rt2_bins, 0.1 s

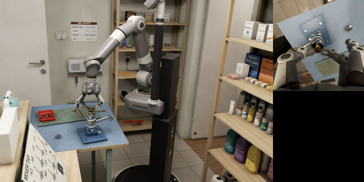R 267 401 188, 3 2 -100, 93 35 4, 15, tips 0 -23 158, 30 95 176, 0 16 160, -30 94 176. Base. Camera -563 1661 834, 37 -87 -33, -91 -40 5

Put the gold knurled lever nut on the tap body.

0 128 128 128 128 129 90 255 128 128 128 128 128 128 128 128 128 128 128 128 128 128 128
